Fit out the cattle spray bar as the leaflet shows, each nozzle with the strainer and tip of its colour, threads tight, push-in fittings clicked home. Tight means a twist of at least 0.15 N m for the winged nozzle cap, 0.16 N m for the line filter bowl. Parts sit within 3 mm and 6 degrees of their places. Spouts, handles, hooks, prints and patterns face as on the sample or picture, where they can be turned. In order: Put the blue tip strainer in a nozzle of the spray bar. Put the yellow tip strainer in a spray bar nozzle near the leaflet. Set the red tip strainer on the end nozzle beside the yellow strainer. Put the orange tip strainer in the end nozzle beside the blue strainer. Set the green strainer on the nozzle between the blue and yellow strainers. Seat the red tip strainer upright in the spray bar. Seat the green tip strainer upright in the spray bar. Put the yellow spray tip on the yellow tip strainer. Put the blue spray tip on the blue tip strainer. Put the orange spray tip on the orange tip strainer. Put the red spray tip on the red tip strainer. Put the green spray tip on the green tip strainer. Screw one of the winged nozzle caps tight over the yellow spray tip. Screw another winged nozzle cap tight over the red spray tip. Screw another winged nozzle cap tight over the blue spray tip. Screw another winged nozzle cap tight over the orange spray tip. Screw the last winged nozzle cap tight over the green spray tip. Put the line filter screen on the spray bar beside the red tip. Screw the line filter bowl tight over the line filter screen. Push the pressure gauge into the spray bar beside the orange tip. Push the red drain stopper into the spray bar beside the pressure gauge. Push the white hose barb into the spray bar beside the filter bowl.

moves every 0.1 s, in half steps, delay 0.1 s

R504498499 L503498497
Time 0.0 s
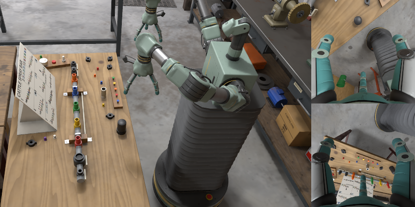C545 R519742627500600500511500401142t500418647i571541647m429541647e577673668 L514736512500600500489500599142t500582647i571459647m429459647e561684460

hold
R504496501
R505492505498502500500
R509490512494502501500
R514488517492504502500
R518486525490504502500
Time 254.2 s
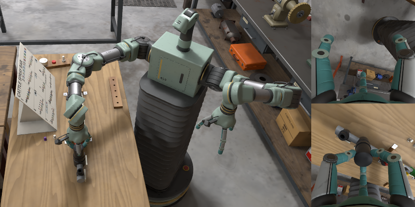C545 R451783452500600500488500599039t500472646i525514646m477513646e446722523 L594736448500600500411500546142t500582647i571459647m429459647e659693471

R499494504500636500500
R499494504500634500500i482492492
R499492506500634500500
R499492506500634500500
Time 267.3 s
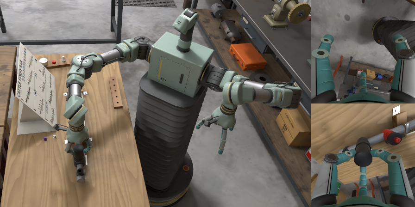C545 R451784452500600500571500570039t500472647i524514646m476513646e446725523 L594736448500600500411500546142t500582647i571459647m429459647e658693471

R501496506500618500500t500516494i484491493m517489491
R501494506500618500500
R501494506500618500500m518489491
R501494506500618500500
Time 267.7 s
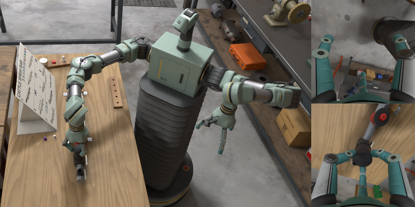C545 R451784452500600500600500506039t500473647i524514646m476513646e445728523 L594736448500600500411500546142t500582647i571459647m429459647e659693471

R501494506500618500500
R501494506500614500500
R501494506500592500500
R501494506500568500500
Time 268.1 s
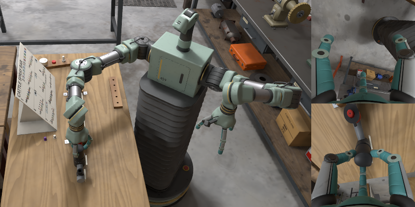C545 R451785452500600500580500440039t500473647i524515646m476513646e445730523 L594736448500600500411500546142t500582647i571459647m429459647e659693471

R501494506500548498500
R501494506500542498500
R503494505500540500500
R503494505500540500500m517486491
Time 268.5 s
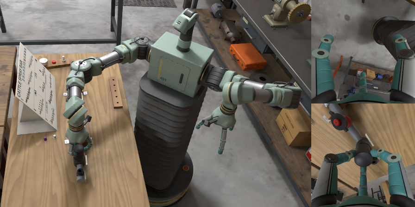C545 R451785452500600500557500418039t500473646i525514646m477515646e445732523 L594736448500600500411500546142t500582647i571459647m429459647e659693471

R503494505500540500500
R503494505500538500500
R503494505500528500500
Rt500514494i482493493m515484491
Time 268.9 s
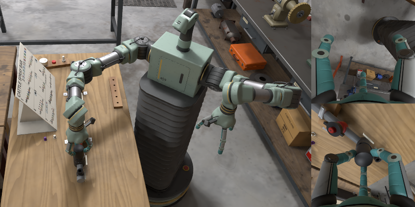C545 R451785452500600500537500407039t500473646i526513646m478515646e445732523 L594736448500600500411500546142t500582647i571459647m429459647e659693471

hold
hold
R503492505t500511496i486495495m512489494
Rt500504499i495498499m504496499
Rt500499500i501500500m499500500
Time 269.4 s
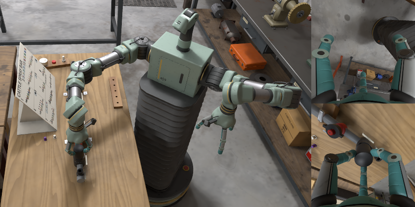C545 R451785452500600500534500406039t500473646i526514646m478515646e445733523 L594736448500600500411500546142t500582647i571459647m429459647e659693471

Rt500498500i502501500m498501500
Rt500497500i503501500m497501500
Rt500497500
Ri500500499m499500499
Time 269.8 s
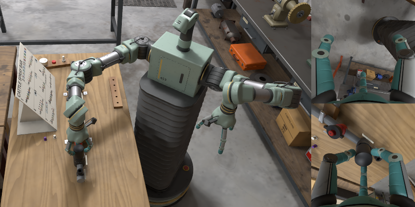C545 R451784452500600500533500406046t500470647i528515647m474518647e445732523 L594736448500600500411500546142t500582647i571459647m429459647e659693471

R500498502i499500500
hold
R500494502t500496500i503502500m497501500
R501480504t500494500i505503500m494502500
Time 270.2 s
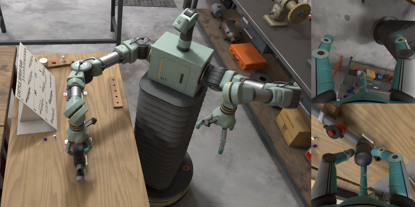C545 R451784452500600500533500406047t500469647i528515646m474517646e446732522 L594736448500600500411500546142t500582647i571459647m429459647e658693471

R498462509t500494500i505504500
R488444527e489474513
R475434553m498500500e469472538
R460444585
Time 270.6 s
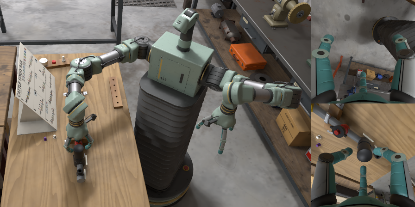C545 R450777454500600500533500406059t500462647i533518646m468519646e445729523 L594736448500600500411500546142t500582647i571459647m429459647e658693471

R450460607
R443476621
R442484626
R442490626
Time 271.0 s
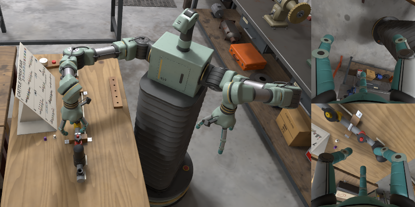C545 R441771472499600499533500406060t500462647i533519646m468519646e434726538 L594736448500600500411500546142t500582647i571459647m429459647e658693471

R442492626
R442494624502502500500
R444496623
R444496623
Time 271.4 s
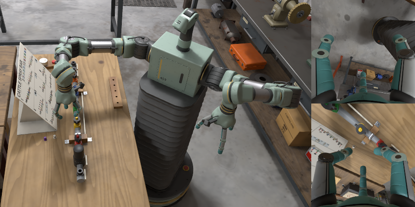C545 R431770494500600500533500406060t500462647i533519646m468519646e424727560 L594736448500600500411500546142t500582647i571459647m429459647e658693471

R444498625
R442498626
R442498624
R444496623500502500500
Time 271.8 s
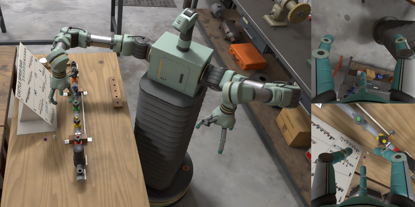C545 R420770515500600500532500405060t500462647i533519646m468519646e421727581 L594736448500600500411500546142t500582647i571459647m429459647e658693471

R444496623
R444498623
R444498623
R444498623
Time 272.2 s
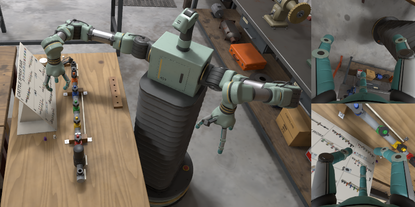C545 R410770537500600500532500405060t500462647i533519646m468519646e422729602 L594736448500600500411500546142t500582647i571459647m429459647e658693471

R444496623
R446498623
R446498623
R444496623500502500500
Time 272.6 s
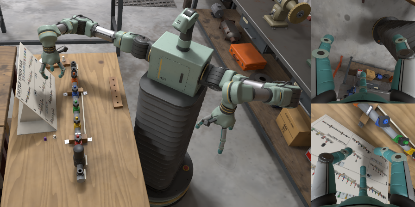C545 R399770559500600500532500405060t500462647i533519646m468519646e426731618 L594736448500600500411500546142t500582647i571459647m429459647e658693471

R444496623
R444498623
R446500623
R446502623e525486539 Le500500498
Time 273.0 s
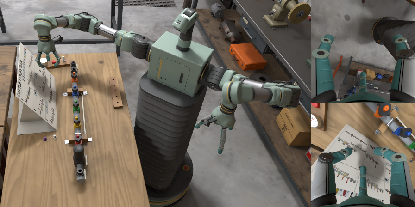C545 R389770580501600499531499405060t500462647i533519646m468519646e432733630 L593736448500600500411500546142t500582647i571459647m429459647e658693471

R445504621e524476534
R445510621e521474528
R447520620
R448532616500502502500
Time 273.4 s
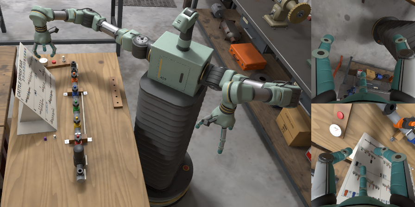C545 R378772602501600499531499405060t500462647i533519646m468519646e436730637 L593736448500600500411500546142t500582647i571459647m429459647e658693471

R449546612
R455568600
R462584586
R473596561
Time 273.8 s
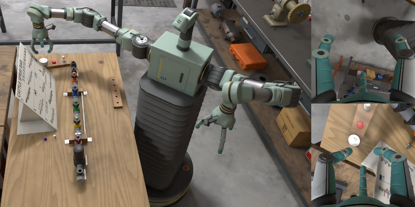C545 R369782621501600499530499405060t500462647i533519646m468519646e437730638 L593736448500600500411500546142t500582647i571459647m429459647e658693471

R484596538
R494578520502502502500
R500552508
R502524502
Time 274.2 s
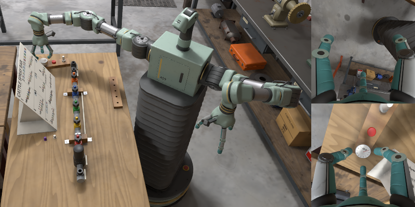C545 R366798627501600500530500405060t500462647i533519646m468519646e435734636 L593736448500600500411500546142t500582647i571459647m429459647e658693471

hold
hold
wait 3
R504496499
hold
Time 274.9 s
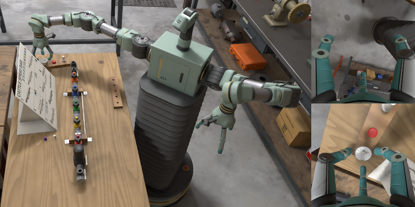C545 R366800627500600500529500404060t500462647i533519646m468519646e435734636 L593736448500600500411500546142t500582647i571459647m429459647e658693471

hold
hold
R504512499
R503526497t500503500i498499500m502499500e499512494
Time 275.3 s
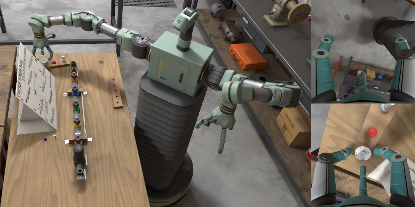C545 R366800627500600500530500404060t500462647i533519646m468519646e435734636 L593736448500600500411500546142t500582647i571459647m429459647e658693471

R502536498t500504499i496498499m504498499e496516493 Le495502497
R502536500t500502500i498499500m502499500
R502524502t500504499i496498499m504497499
Rt500499500i500500501m499500501
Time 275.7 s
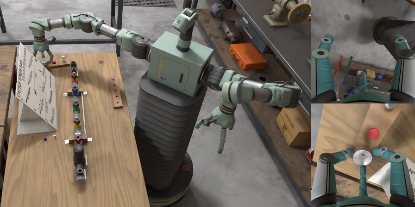C545 R366807627500600500530500404054t500465646i530517646m470517646e435736635 L593736448500600500411500546142t500582647i571459647m429459647e658694471

Rt500499500
Rt500503501i498499501m502499501
Rt500504500i496498500m504498500
Rt500505500i495497500
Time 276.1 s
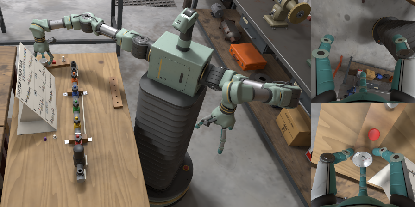C545 R366808627500600500530500404051t500467647i529517647m471517647e435737635 L593736448500600500411500546142t500582647i571459647m429459647e658694471

Rt500501500i495497500m505498500
Ri495497500m501500500
Rt500504499i495497498m505497498
Rt500509497i491495496m510494496
Rt500513496i487493494m515491494
R502494500
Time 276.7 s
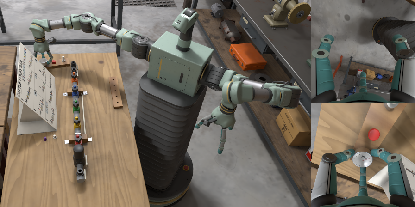C545 R366808627500600500530500404045t500469647i525514647m473515646e435737635 L593736448500600500411500546142t500582647i571459647m429459647e658694471

R502478500
R504460499
R508432498498502500500
R519410494498504500500
